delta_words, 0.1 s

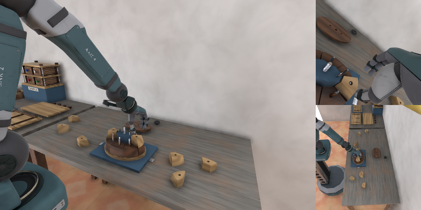R -76 359 672, 5 100 3, 59 -5 81, 45, tips 15 17 124, 24 77 126, 7 77 125. Base. Camera 514, 1 34 94, 100 -3 0

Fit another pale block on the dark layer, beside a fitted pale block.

R right 0 tipaway 0 open 13t500480501i494521500m498472472 B500500500
